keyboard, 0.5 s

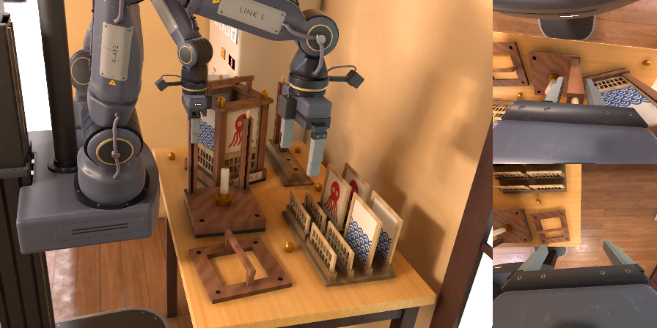R 123 391 844, 0 100 0, 32 0 -95, 110. L -108 539 1249, -1 100 0, -27 0 96, 44. Base. Camera 756, 3 44 90, 100 -6 0

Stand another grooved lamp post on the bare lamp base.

L> a1 r45
